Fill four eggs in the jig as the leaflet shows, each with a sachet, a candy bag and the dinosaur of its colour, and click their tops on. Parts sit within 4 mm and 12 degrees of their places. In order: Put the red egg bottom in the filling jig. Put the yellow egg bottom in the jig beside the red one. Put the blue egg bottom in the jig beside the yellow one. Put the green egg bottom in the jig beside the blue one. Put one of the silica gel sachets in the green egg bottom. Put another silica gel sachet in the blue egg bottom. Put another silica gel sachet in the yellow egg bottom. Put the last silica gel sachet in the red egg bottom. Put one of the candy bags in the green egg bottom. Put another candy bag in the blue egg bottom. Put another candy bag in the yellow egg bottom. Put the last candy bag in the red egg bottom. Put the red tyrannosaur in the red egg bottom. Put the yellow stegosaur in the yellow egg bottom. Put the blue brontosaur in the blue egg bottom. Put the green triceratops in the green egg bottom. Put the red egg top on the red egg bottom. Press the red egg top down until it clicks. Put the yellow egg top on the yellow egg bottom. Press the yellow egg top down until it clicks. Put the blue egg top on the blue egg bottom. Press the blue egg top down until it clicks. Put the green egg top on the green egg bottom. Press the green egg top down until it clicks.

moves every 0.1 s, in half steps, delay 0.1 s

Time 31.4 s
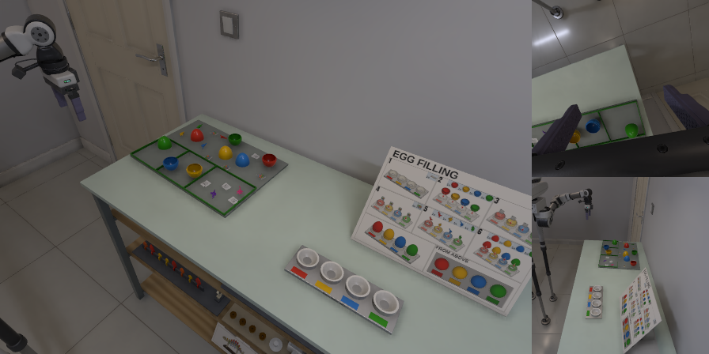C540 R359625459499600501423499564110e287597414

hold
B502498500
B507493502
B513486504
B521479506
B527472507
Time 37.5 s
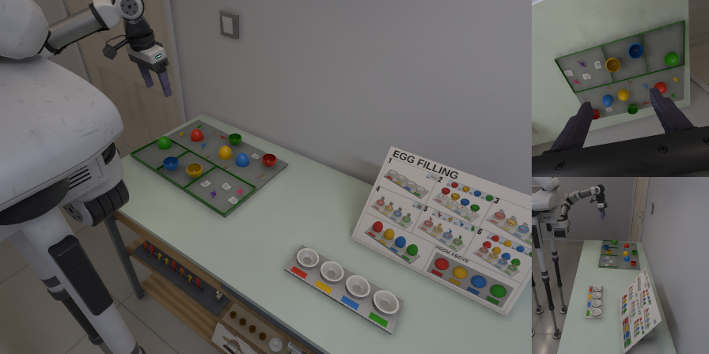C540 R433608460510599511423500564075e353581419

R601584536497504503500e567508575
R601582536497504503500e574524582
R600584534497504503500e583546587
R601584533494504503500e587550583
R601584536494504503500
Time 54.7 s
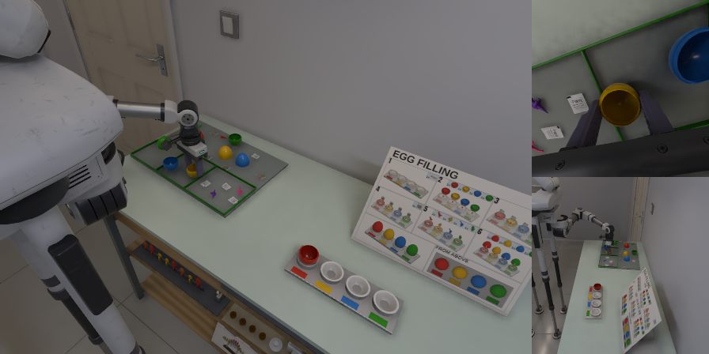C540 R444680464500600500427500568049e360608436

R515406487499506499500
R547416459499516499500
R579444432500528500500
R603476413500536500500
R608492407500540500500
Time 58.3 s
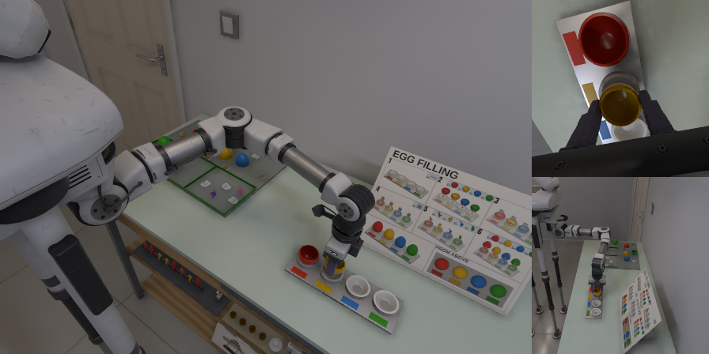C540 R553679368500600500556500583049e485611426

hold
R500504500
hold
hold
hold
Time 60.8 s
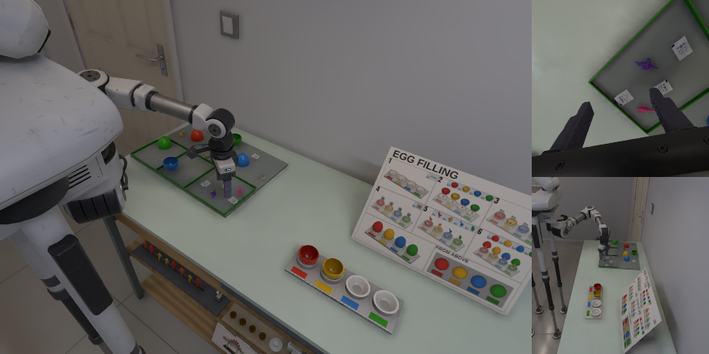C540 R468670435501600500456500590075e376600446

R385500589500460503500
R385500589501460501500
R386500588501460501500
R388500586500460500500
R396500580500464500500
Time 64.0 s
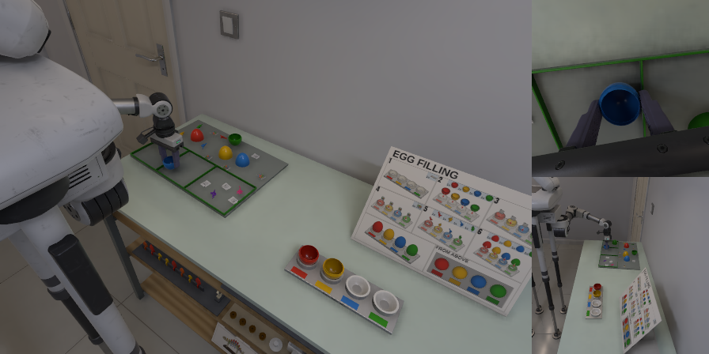C540 R422679472500600500414500551050e347606424

R515406490500506500500
R547416465499516499500
R582444437499526499500
R607474420500532500500
R614492415500534500500
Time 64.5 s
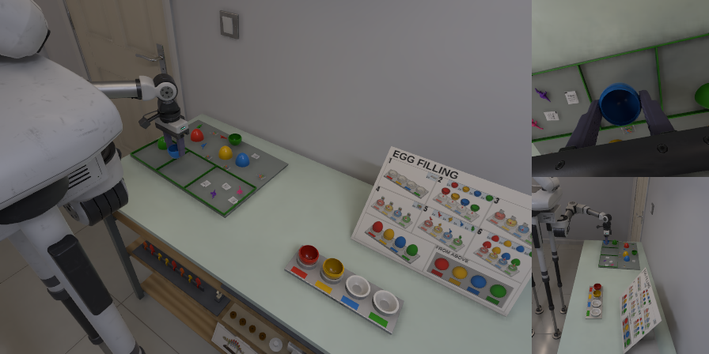C540 R436662462500600500423500564050e353597427

R614500412500534500500
R612502414500536500500
R612500414500536500500
R614500412499536499500
R614500412499534499500
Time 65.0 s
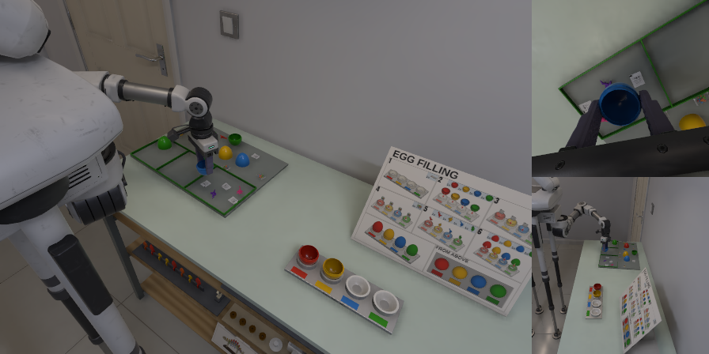C540 R464662440500600501446499584050e374595443

R614500412499534499500
R614500412499534499500
R614500412499536499500
R612500411500536500500
R611500412500536500500
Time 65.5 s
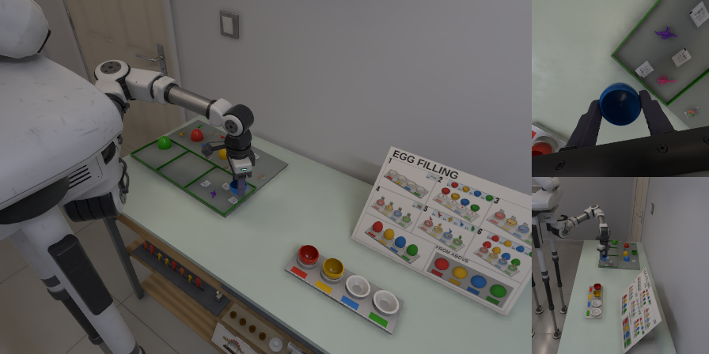C540 R492662418500600500475500597050e410594454

R611500412500536500500
R612500411499534499500
R612500411499534499500
R611500412500536497500
R611500412500536497500
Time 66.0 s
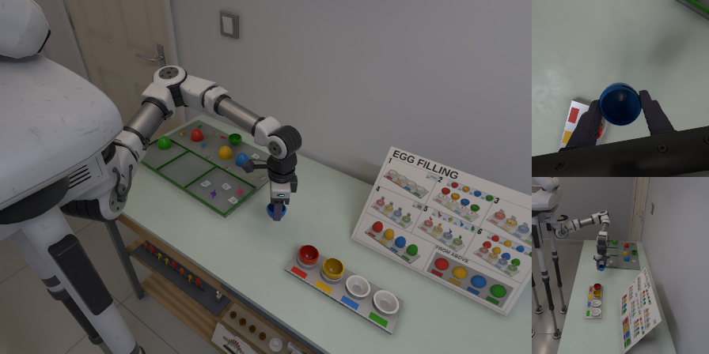C540 R520662396499600500505500600050e448596449

R611498412501536499500
R612498414500534500500
R611500415499534499500
R611500415499536499500
R608500415500536497500
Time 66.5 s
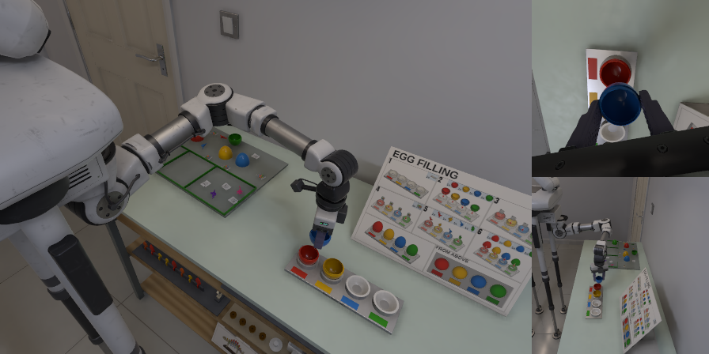C540 R548662374499600500535501594050e478600431

R601500423500532497500
R589500433501528499500
R567500450501520499500
R544500468499514499500e537552455
R521500490499506499500e518558484
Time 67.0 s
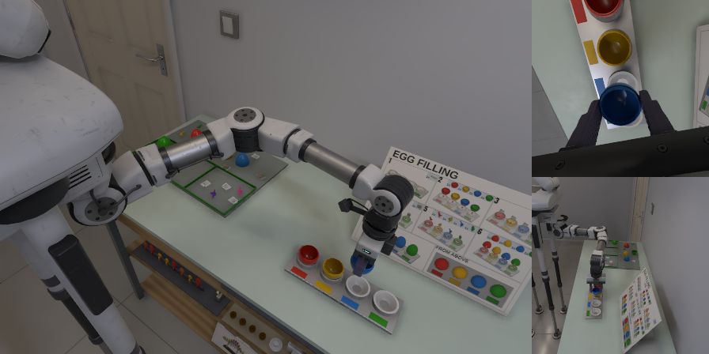C540 R568662358500600500555500583050e495605411

R507504501e504536498
R502500504501500499500e499506501
Re499500501
hold
R501510501
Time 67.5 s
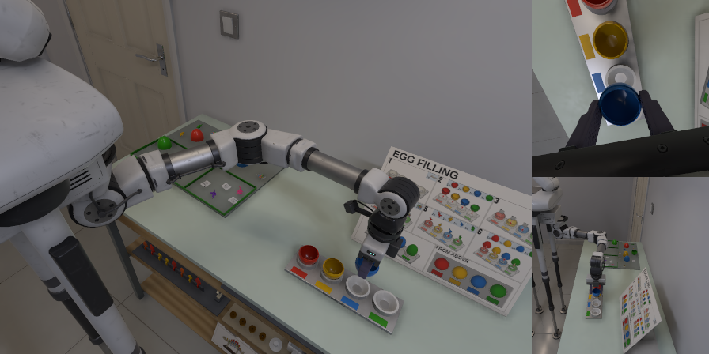C540 R568662358500600500556500583050e496610410

R501526501e501530501
R503548500e501542501
R501566499e501540501
R501570501e500524503
R500562503e500516503
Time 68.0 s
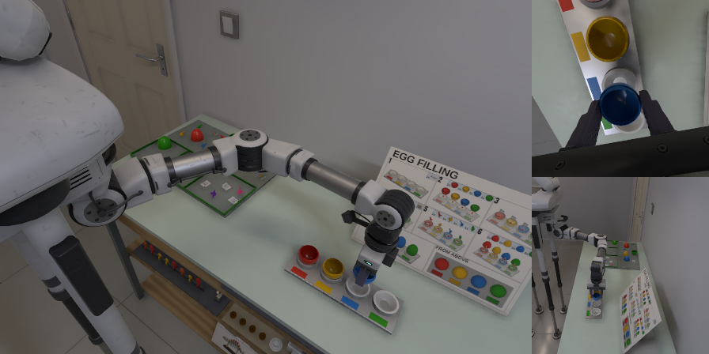C540 R569674358500600500556500583050e496617410

R501548501e501512499
R500532500e499506501
R500518500500500500515
R500508500
R500502500
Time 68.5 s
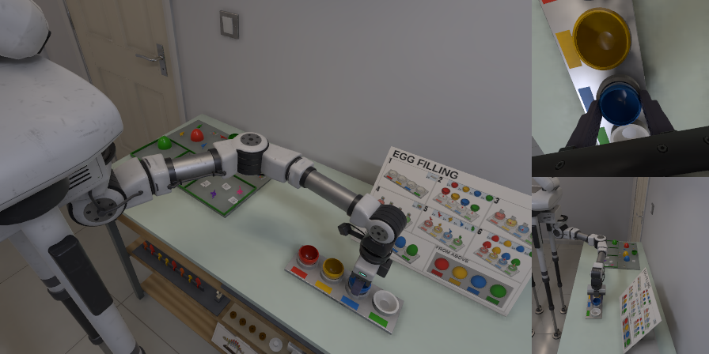C540 R569682358500600500556500583052e496619410

hold
hold
hold
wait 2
R500482500
R497462503
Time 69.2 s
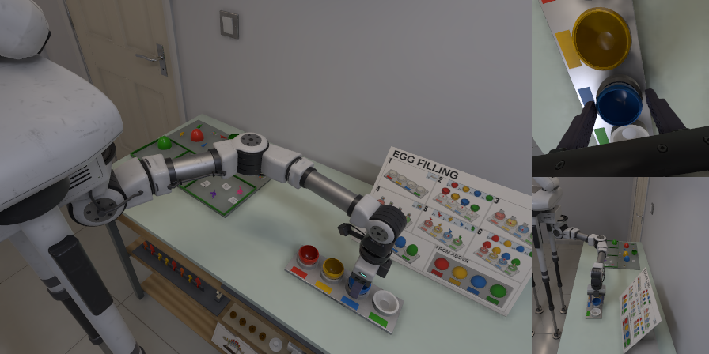C540 R569681358500600500556500583065e496619410

R489444520500494500500
R477440542500486500510
R458458576500476500500
R442482602500468500500
R432498618500462500500
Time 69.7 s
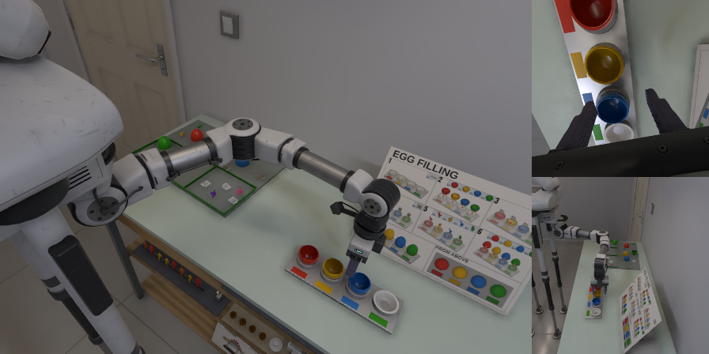C540 R561670372500600500543500590075e487613423

R431500616500462500500
R431502616499462501500
R432500618499464501500
R432500618500462503500
R432500618501462501500
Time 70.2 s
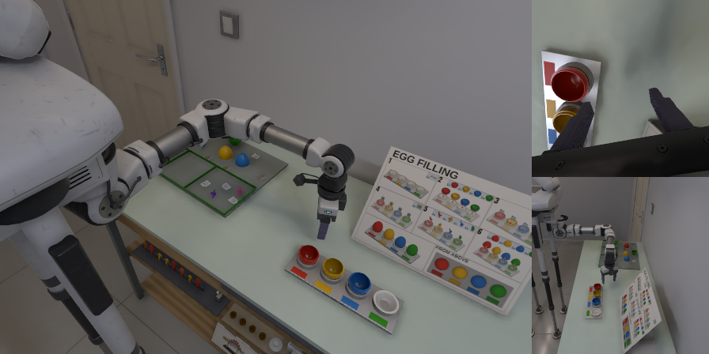C540 R544670401500600500511500599075e464612443

R432502618501462501500
R431502619500464500500
R431500616500464500500e405508536
R431500616500462500500
R431500616500462503500
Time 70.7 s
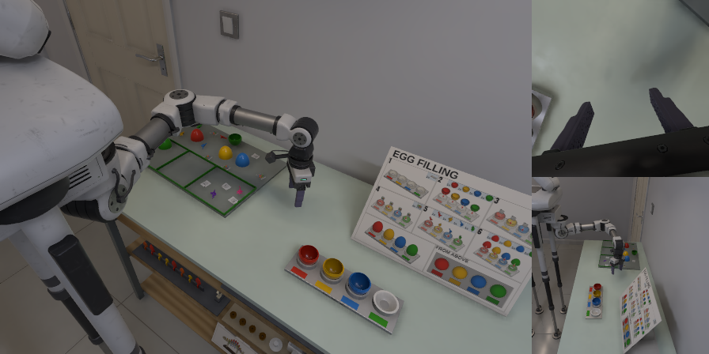C540 R527670431501600500478500598075e439613454

R432500618500462503500
R432500618500464500500
R431500616500464500500
R431500616500462500500
R431500616501462501500
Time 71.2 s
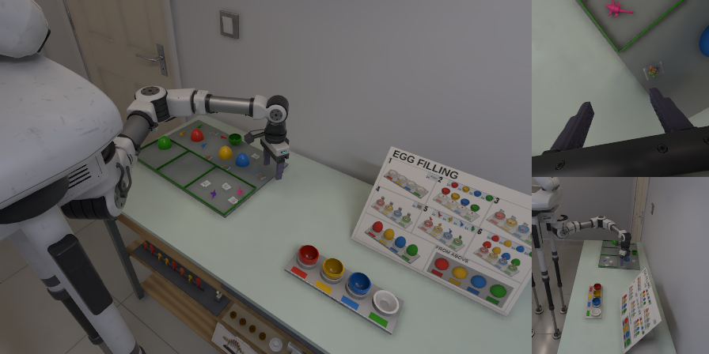C540 R509670460500600499448501585075e419613457

R431500616501462501500
R431500616501464501500
R431498616500462500500
R431500616501462499500
R431500616501462499500
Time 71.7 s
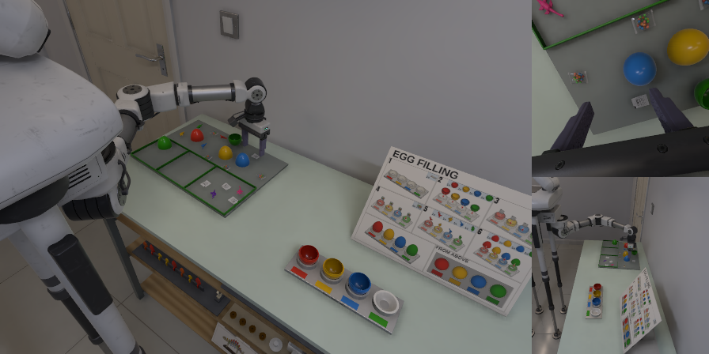C540 R492670490500600499423501563075e409612457

R433500613501464501500
R440500603501468501500
R448500589501472501500
R461500565500478500500
R474500544500486500500
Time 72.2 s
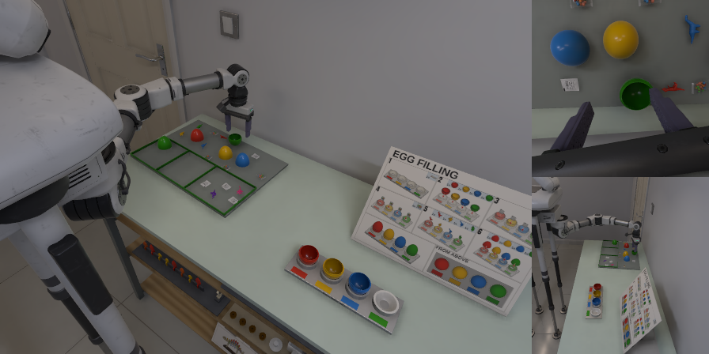C540 R478670514500600499409500540075e409612457

R488500522
R495500509503498500500
hold
hold
hold
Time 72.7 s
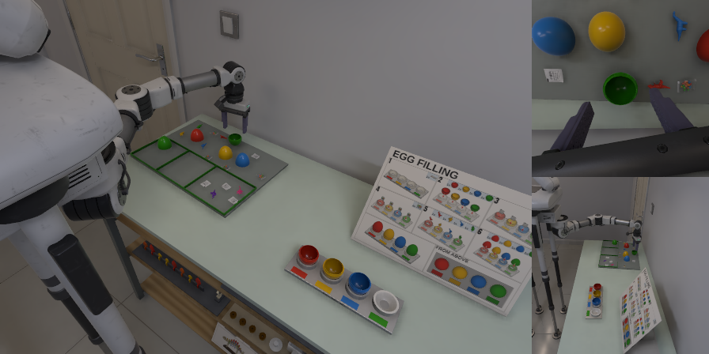C540 R476670517500600500407500538075e409612457

R501516501500500500494
R500532503
R499546501
R499548501
R500544500
R500532500
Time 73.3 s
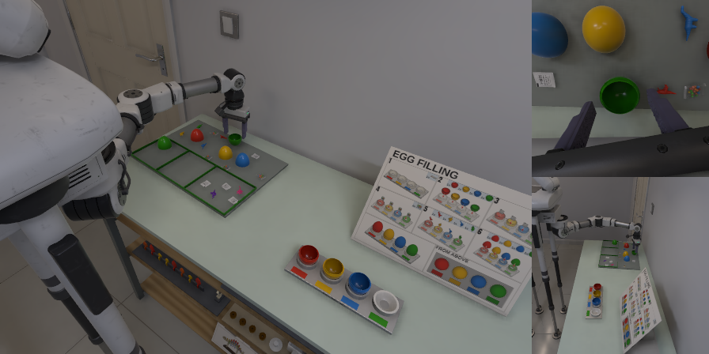C540 R476679517500600500407500538069e409617457

R500518500
hold
hold
R500500500500500500479
hold
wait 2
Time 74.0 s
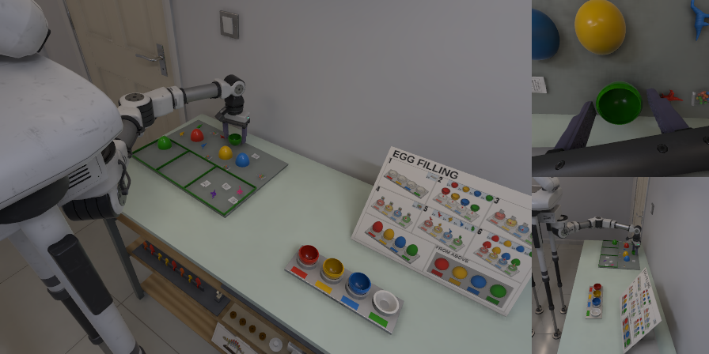C540 R476682517500600500407500538069e409619457

hold
hold
hold
hold
hold
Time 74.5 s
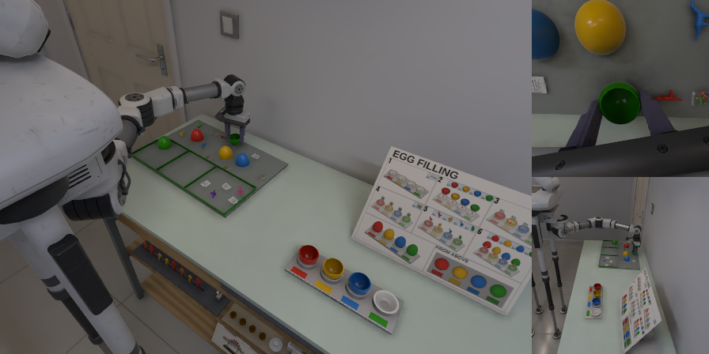C540 R476682517500600500407500538050e409619457

R501482499
R501458499
R504424496500498500500
R510408484500496500500
R533416451500488500500e494466497
R555444417500480500500e496478499
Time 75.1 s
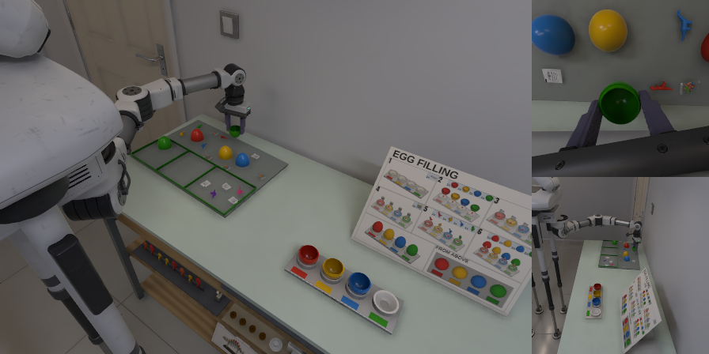C540 R478667515500600500407500536050e409610456

R571474391499476501500
R575492384499474501500
R578500381497472500500
R578502381499472499500
R578500381500472500500
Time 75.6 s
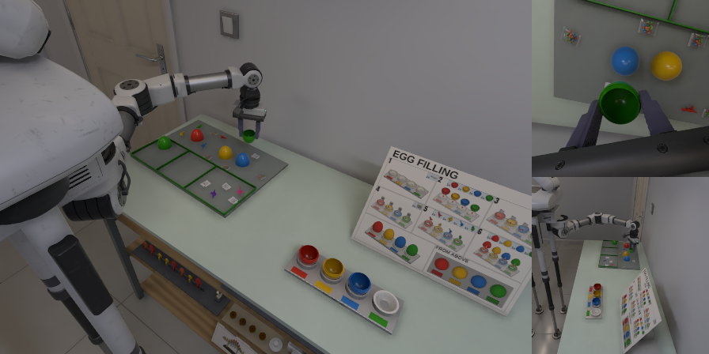C540 R495662488500600500401500514050e412608456

R579500379500472500500
R578500381499472499500
R578500381499472499500
R576500382500472500500
R578500381500474500500
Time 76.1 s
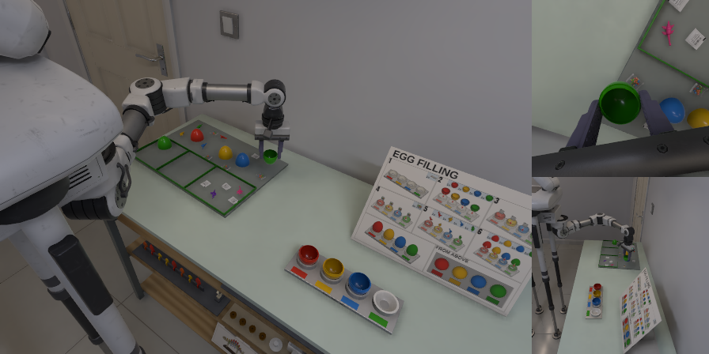C540 R514662457500600500400500490050e426606456

R578500381499474499500
R578500381499472499500
R576500382500472500500
R575500381500472500500
R575500381500472500500
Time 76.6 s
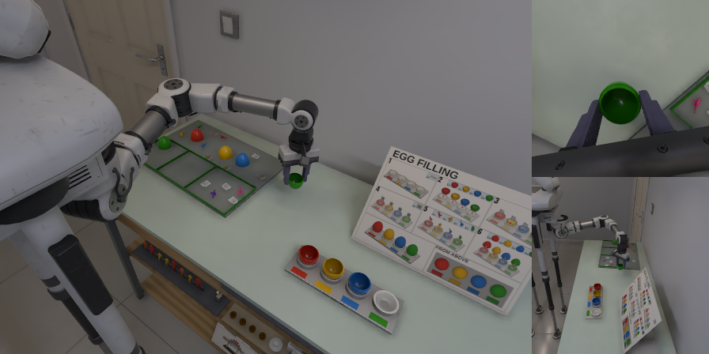C540 R533662427500600501406500467050e449604450

R576500379499472499500
R578500381499472499500
R576500382499472499500
R575500381500472500500e596506428
R575500381500474500500
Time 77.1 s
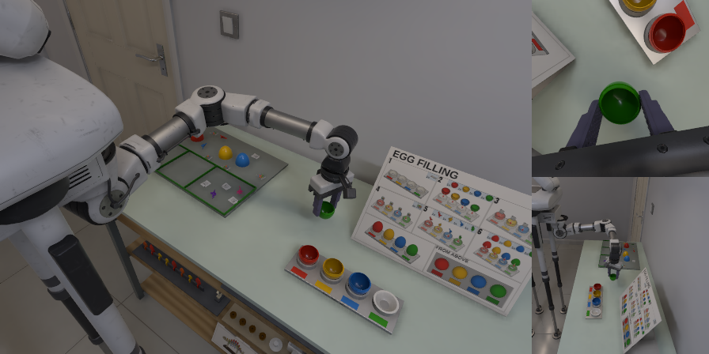C540 R552662397500600500417500445050e474603435

R576500379500474500500
R576500382499472499500
R575498381500472497500
R572500384501474499500
R568500391501476499500
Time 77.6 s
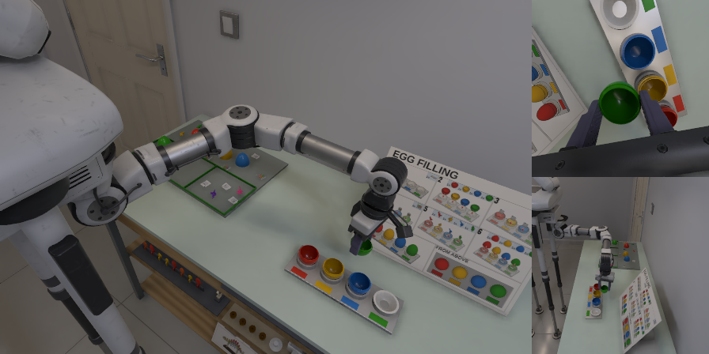C540 R571662367500600500432500427050e496604409

R560500405499478499500
R546498431499484499500
R531500455500490497500
R515500478501494499500
hold
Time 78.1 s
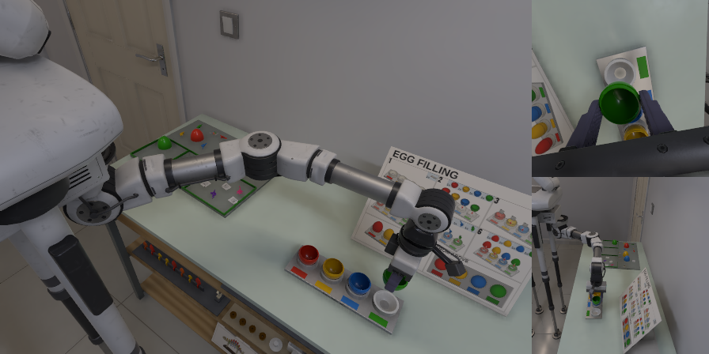C540 R583662348500600500444500417050e504606389

hold
R501500501
hold
hold
R500516503
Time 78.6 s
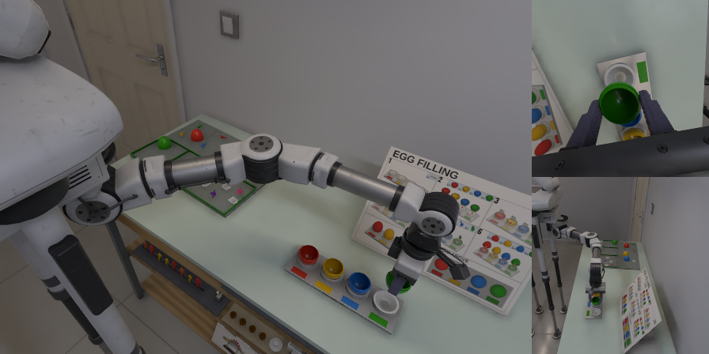C540 R584662348500600500444500417050e504606389

R500536503
R500560503
R500572500
R500568500
R501556501
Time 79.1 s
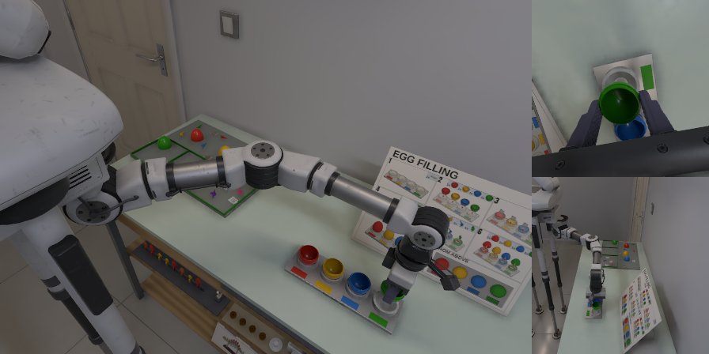C540 R584676348500600500444500417050e504613390

R501538501
R500526500500500500516
R500512500
hold
R500502500
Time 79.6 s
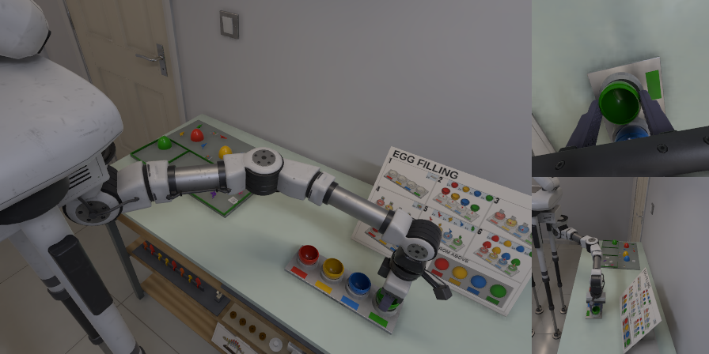C540 R584682348500600500444500417050e504616389

hold
hold
hold
hold
R500482500
R496462502
